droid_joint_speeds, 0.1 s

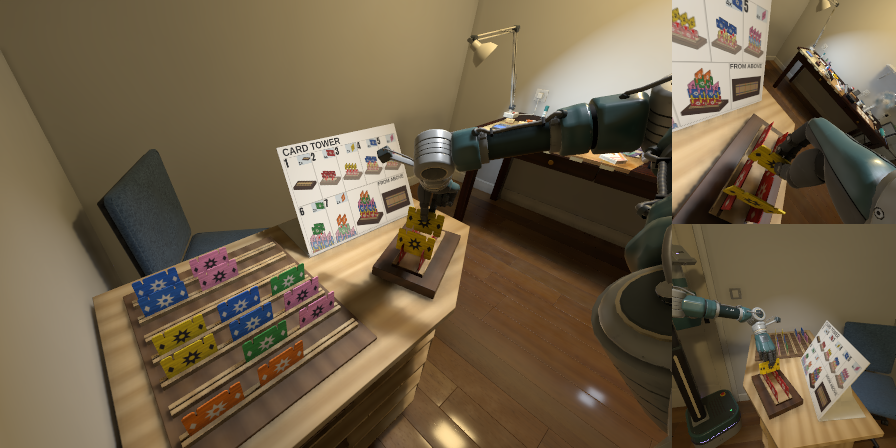R joints 47 115 -66 112 60 -79 110, 265 -629 152, -1 -5 -100, -18 -98 5, 0, tips 15 40 124, 24 52 125, 6 52 125, -10 43 56, -22 41 51. Torso joints 664. Base. Camera 253 30 544, 29 -78 -56, -93 -36 2

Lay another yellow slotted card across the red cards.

[0.01, 0.01, -0.05, -0.02, 0.01, 0.11, -0.03, 1.00, 0.000, 0.000, 0.000, 0.000, 0.000, 0.000, 0.000, 0.000, 0.000, 0.000, 0.000, 0.000, 0.000, 0.000, 0.000, 0.000, 0.000, 0.000, 0.00]
